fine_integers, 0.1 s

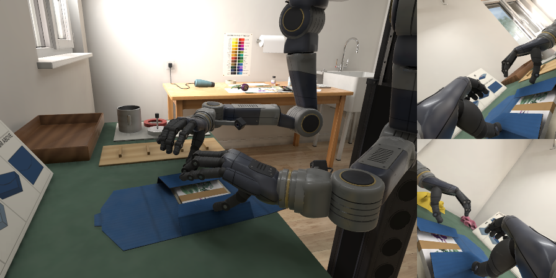R 449 24 70, 39 66 -65, 33 56 76, 66, tips 18 8 125, 21 89 126, 4 89 125, -13 90 122, -28 91 109. L 412 168 69, 65 -39 -65, -56 33 -76, 66, tips 19 -8 125, 21 -89 125, 4 -89 125, -13 -90 122, -28 -92 108. Base. Camera 476 591 317, -15 -93 -33, -99 15 2
44909,2353,7013,7112,25719,11900,6606,1846,800,12476,2085,8917,12582,367,8895,12529,-1252,9035,12164,-2803,9127,10855,41213,16816,6928,-12477,21993,-10159,6637,1910,-798,12469,2107,-8924,12534,391,-8944,12536,-1255,-9010,12158,-2794,-9209,10821,0,0,0

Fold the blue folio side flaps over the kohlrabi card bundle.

44160,2948,7683,7110,25678,11967,6897,1835,484,12474,2081,8936,12581,370,8913,12531,-1254,9079,12142,-2800,9127,10864,41887,16267,7575,-12466,21920,-10214,6883,1855,-526,12468,2105,-8981,12511,414,-8995,12537,-1258,-8991,12159,-2788,-9206,10859,-12,-6,0
